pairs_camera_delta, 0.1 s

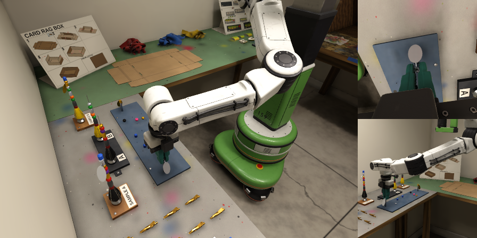R -53 128 699, -1 76 65, -84 35 -42, 9. Base. Camera 1447, 0 -76 -65

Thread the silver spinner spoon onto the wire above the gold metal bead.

position x=+0 y=-15 z=-13 rotation rx=-0.1 ry=+0.0 rz=+0.0 grip=-9 | base forward=+0 left=+0 turn_left=+0.0
